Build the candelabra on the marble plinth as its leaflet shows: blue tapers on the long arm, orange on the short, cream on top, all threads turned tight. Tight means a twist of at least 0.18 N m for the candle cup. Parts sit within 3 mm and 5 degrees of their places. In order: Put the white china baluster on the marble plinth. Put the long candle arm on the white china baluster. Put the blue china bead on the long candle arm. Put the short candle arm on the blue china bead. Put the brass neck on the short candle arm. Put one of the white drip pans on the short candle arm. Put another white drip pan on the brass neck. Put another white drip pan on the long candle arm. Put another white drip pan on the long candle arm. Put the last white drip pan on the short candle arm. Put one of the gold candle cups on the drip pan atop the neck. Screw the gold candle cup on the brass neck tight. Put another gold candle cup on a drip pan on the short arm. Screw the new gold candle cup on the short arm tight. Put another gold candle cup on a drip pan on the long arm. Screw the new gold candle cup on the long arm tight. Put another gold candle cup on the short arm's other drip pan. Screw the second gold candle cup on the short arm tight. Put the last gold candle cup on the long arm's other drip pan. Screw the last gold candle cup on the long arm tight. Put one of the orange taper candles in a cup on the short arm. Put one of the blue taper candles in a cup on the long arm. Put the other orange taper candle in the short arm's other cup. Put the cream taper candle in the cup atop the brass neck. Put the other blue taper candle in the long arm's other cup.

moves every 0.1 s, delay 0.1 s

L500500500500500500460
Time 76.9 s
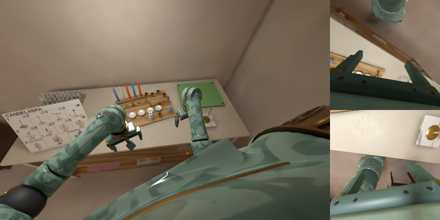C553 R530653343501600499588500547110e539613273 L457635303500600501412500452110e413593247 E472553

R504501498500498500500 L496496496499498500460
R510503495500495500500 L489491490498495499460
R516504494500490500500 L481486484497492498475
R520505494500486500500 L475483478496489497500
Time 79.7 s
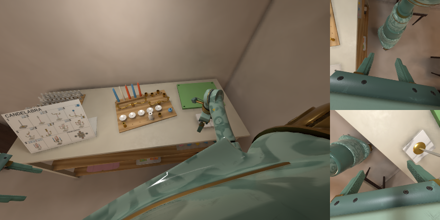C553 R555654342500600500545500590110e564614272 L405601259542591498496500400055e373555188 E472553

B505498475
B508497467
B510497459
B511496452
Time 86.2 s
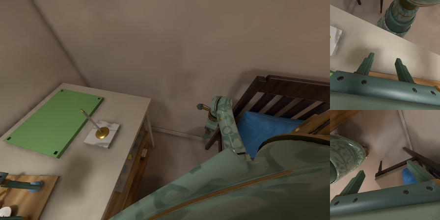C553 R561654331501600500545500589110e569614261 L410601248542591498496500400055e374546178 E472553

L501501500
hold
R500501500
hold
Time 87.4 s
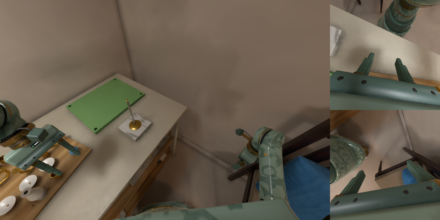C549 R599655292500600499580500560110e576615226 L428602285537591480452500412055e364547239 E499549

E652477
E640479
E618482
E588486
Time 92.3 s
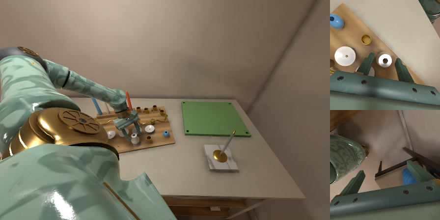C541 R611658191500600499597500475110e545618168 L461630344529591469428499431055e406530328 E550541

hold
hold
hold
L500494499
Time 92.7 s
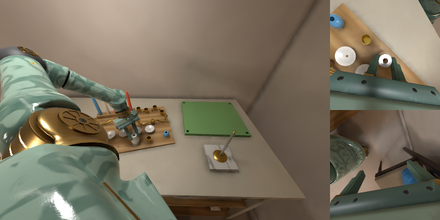C541 R611658191500600499597500475110e545618168 L461630344529591469428499431030e406530328 E550541

L500484499e495493493
L506475499e493491491
L519469498
L532470497500501500500
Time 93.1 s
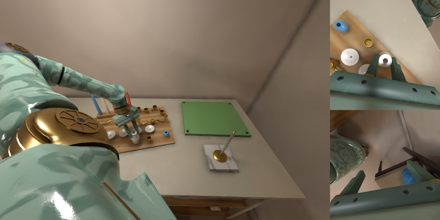C541 R611658191500600499597500475110e545618168 L465621344529591469428500431030e404527325 E550541

L542473496500503500500
L548476496500504499500
L549478496500505499500
L549478495500507499500
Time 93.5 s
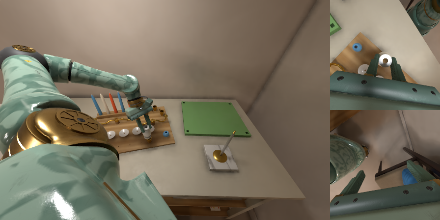C541 R611658191500600499597500475110e545618168 L481611343527591468425500434030e407530329 E550541

L550478495500508499500
L550479496500508500500
L550479496499508500500
L549479496500508499500
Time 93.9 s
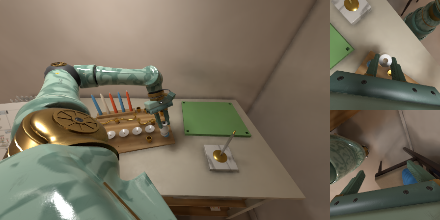C541 R611658191500600499597500475110e545618168 L505601341523591465417499445030e423548342 E550541

L549479496500509499500
L549478496500509500500e554516517
L549478497500508500500
L549478497501507499500
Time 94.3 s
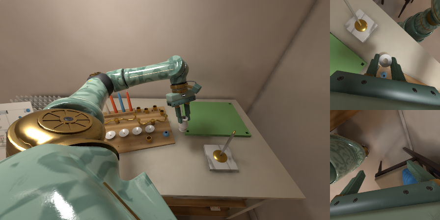C541 R611658191500600499597500475110e545618168 L527591340518591462410499456030e447556349 E550541

L548477497501506499500
L548477497500506499500
L548477497500505499500
L547477498500504500500
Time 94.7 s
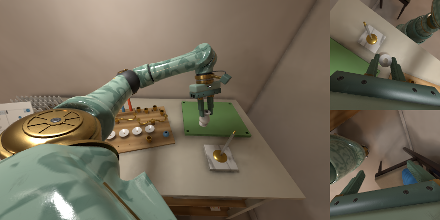C541 R611658191500600499597500475110e545618168 L548582339515591460406500465030e471553351 E550541

L546476498
L542478498
L536481498
L529485499
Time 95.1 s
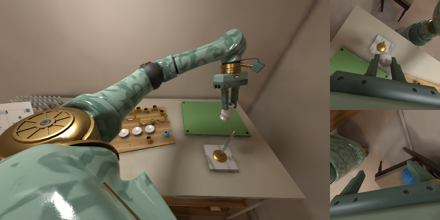C541 R611658191500600499597500475110e545618168 L566572338513591460406499467030e491544346 E550541

L522490499
L514494499
hold
hold
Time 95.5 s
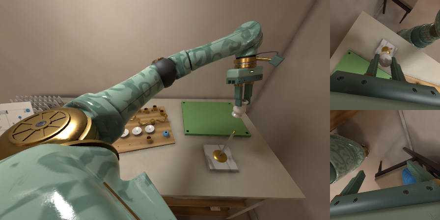C541 R611658191500600499597500475110e544618168 L573569337514591460406499466030e498541343 E550541

hold
hold
hold
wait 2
L497502492
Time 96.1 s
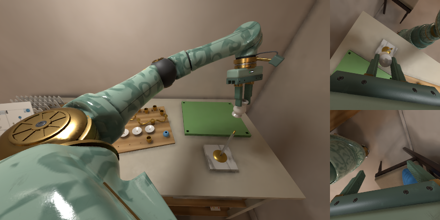C541 R611658191500600499597500475110e545618168 L573569338514591460406500466030e498541343 E550541

L494505484e491511504
L493508480500500499500
L494510479
L495509480
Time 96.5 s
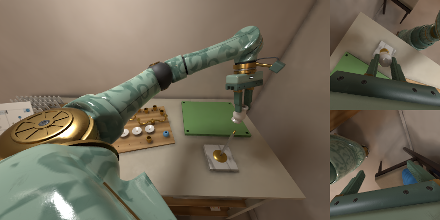C541 R611658191500600499597500475110e545618168 L571572330515591461406501466030e494546345 E550541

L495509483
L496509488
L498508493
L499507497
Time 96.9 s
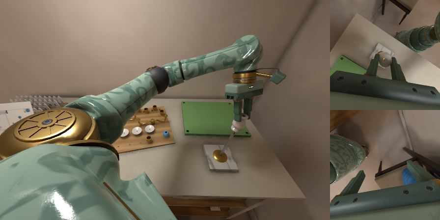C541 R611658191500600499597500475110e545618168 L569577324515591460406501466030e492550345 E550541

L499507499
L499507500
L500507500
L500507500
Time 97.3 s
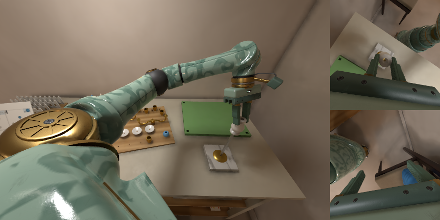C541 R611658191500600499597500475110e545618168 L569580324515591460406500466030e492551345 E550541

L500508500
L499508500
L499507499
hold
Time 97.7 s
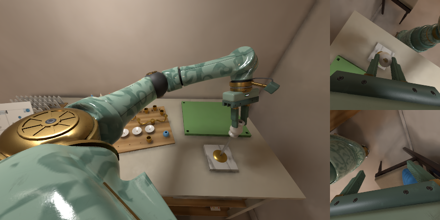C541 R611658191500600499597500475110e545618168 L569584324515591460406500466030e491554345 E550541

hold
hold
L500508500
L500517500
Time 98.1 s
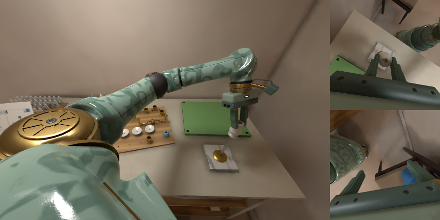C541 R611658191500600499597500475110e545618168 L569585324515591460406501466030e491555345 E550541

L500525499e498519496
L499530499e497522495
L499533499e497522495
L499535499
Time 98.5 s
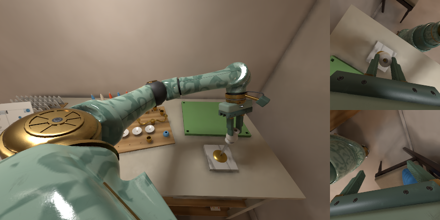C541 R611658191500600499597500475110e545618168 L569598324515591460406501466030e490563343 E550541

L499535499
L499535499
L499534499
L499533499
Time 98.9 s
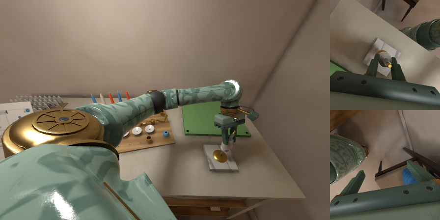C541 R611658191500600499597500475110e545618168 L569614324515591460406501466030e489572340 E550541

L499529499
L499525499
L499518499
L499512499
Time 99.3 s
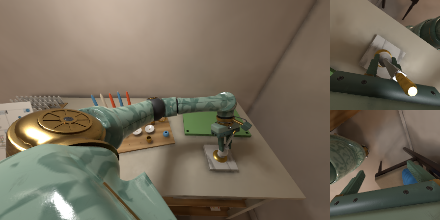C541 R611658191500600499597500475110e545618168 L569625324515591460406501466030e489577338 E550541

L499506499
hold
hold
L499504499500500501518
hold
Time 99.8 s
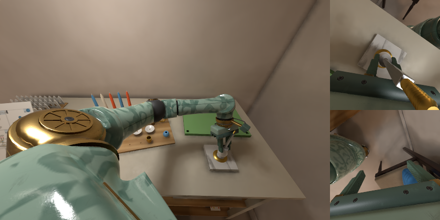C541 R611658191500600499597500475110e545618168 L570625325515590460406501466030e490577338 E550541

hold
hold
L499497500
L499489502
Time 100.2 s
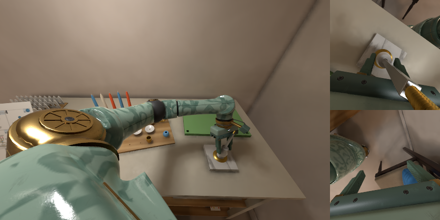C541 R611658191500600499597500475110e545618168 L569627324514591460406500466048e489578337 E550541

L496479504500501500500
L487472509500505500500
L476470514500509500500
L464476519500511500500e475489514
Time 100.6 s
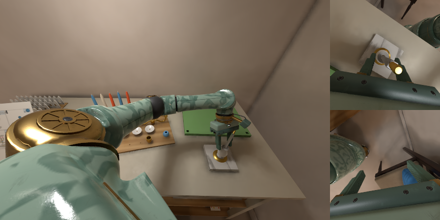C541 R611658191500600499597500475110e545618168 L565617327513591460404500471048e485572342 E550541

L455483521499513500500e468491513
L450490520499515500500e464493511
L448494519500515500500
L447498519500516501500
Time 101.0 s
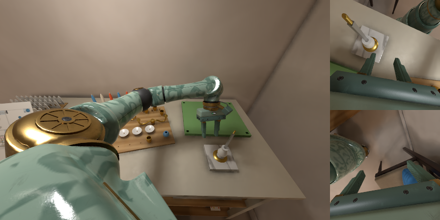C541 R611658191500600500597500475110e545618168 L546611335506591458401501490048e470569347 E550541

L446500519499517501500
L446503519499518501500
L447504519500519501500
L448504518500519501500
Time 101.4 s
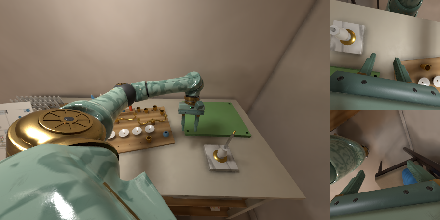C541 R611658191500600500597500475110e545618168 L523611344495591459401501515048e454565348 E550541

L449504518499519501500e471496497
L450505518499519501500
L451506517500519501500
L452505517500519500500
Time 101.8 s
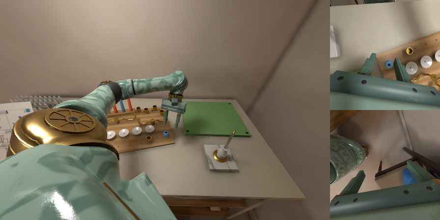C541 R611658191500600500597500475110e545618168 L502613351483591461409501542048e442562347 E550541

L452505518500519500500
L452506518500519501500
L452506518500519501500
L451506519501519500500
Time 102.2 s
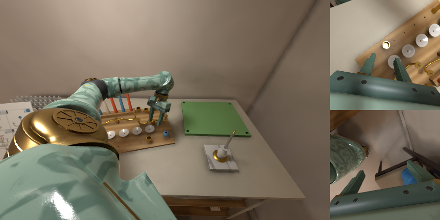C541 R611658191500600500597500475110e545618168 L484616358474591467422501563048e433559345 E550541

L449506520501518500500
L448506520500518501500
L448506520500517501500
L449505521500516500500
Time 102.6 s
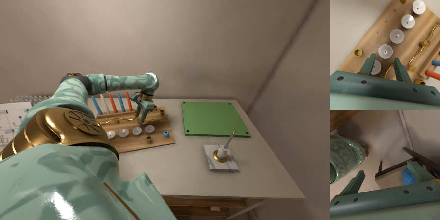C541 R611658191500600500597500475110e545618168 L459619367465591477445500584048e420550340 E550541

L450505521500516500500
L451505520501515500500
L453505519501513500500
L458504517500511500500
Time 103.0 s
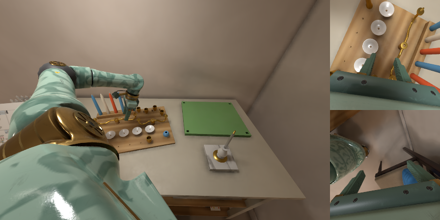C541 R611658191500600500597500475110e545618168 L437622376460591485465500594048e414539336 E550541

L465504515500509500500
L474504512501507500500
L481503508501505500500
L490501504500503500500
